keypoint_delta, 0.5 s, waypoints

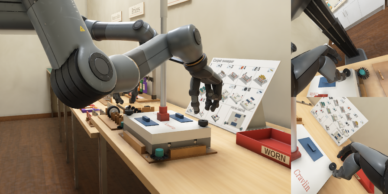R 172 173 869, 0 100 -1, 77 0 64, 44, tips 17 17 124, 26 77 125, 6 77 124, -13 40 67. L -67 172 1022, -1 100 0, 75 0 66, 43, tips 16 -17 123, 26 -77 125, 6 -77 124, -13 -40 67. Base. Camera 1130, 0 16 99, 100 0 0

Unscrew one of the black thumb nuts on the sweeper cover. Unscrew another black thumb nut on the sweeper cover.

R499532502505501504494501495t500506500i500496500m500497500r500500500 L509523505504500504497500498t500500500i500501500m500500500r500500500 B500500500
